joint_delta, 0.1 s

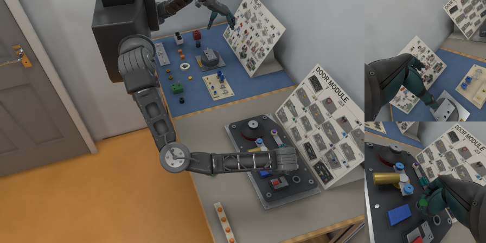R joints 18 54 -15 76 86 -67 -60, 533 -457 70, 0 0 -100, 64 77 0, 20, tips 16 28 124, 24 63 125, 6 63 125, -10 43 56. L joints 5 42 -2 142 41 -95 25, 417 252 254, 0 -1 -100, -98 20 0, 96, tips 15 12 123, 21 -106 124, 4 -106 125, -13 -107 122. Torso joints 467. Base. Camera 161 -1026 1097, 0 64 -77, 99 -10 -8

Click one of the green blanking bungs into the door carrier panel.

R505496496491498497498485t502516496i498493498m500492497r500500500 B500500500
